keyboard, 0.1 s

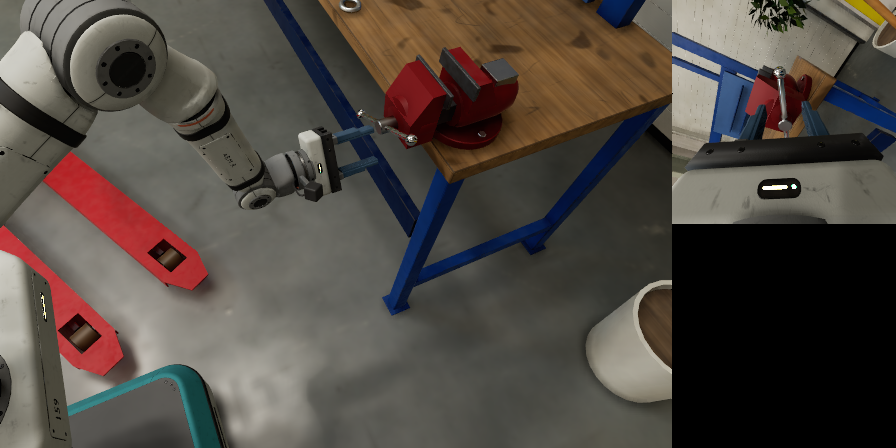R 87 622 551, 91 0 42, 21 87 -45, 50. Camera 1597, 4 85 52, 100 -4 0

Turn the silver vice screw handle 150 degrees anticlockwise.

> d5 w2
